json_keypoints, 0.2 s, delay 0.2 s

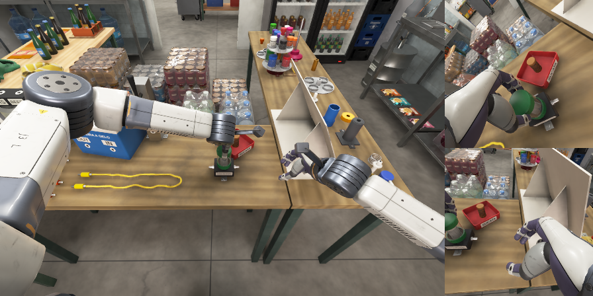R 542 -112 139, 10 49 -87, 98 -20 -1, 46, tips 15 16 125, 24 77 125, 6 77 126, -10 40 66, -21 39 60. L 609 89 116, 0 1 -100, -98 -21 0, 44, tips 15 -17 124, 24 -76 125, 7 -76 125, -10 -41 58, -21 -41 53. Base. Head 10 48. Camera 128 13 661, 67 11 -74, 17 -99 0
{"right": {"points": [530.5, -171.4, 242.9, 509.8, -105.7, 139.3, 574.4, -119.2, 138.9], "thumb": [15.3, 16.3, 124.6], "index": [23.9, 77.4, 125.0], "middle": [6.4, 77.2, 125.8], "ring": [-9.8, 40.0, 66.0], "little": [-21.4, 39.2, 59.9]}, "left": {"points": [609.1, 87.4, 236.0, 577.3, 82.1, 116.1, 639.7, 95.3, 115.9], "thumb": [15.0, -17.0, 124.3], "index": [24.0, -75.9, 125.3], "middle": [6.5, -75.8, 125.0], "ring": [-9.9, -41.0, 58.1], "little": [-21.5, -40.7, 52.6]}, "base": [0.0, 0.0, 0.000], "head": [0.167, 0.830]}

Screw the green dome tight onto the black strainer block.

{"right": {"points": [531.0, -171.6, 242.9, 510.3, -105.9, 139.3, 574.9, -119.4, 138.8], "thumb": [15.4, 16.3, 124.7], "index": [23.9, 77.5, 125.0], "middle": [6.4, 77.3, 125.7], "ring": [-10.7, 40.1, 66.0], "little": [-21.1, 39.2, 60.2]}, "left": {"points": [608.1, 86.6, 235.4, 586.7, 100.6, 115.6, 628.8, 75.0, 115.2], "thumb": [20.2, -62.3, 106.3], "index": [21.0, -50.5, 118.3], "middle": [5.9, -52.2, 116.1], "ring": [-9.9, -41.7, 56.6], "little": [-21.5, -41.7, 51.5]}, "base": [0.0, -0.1, 0.000]}
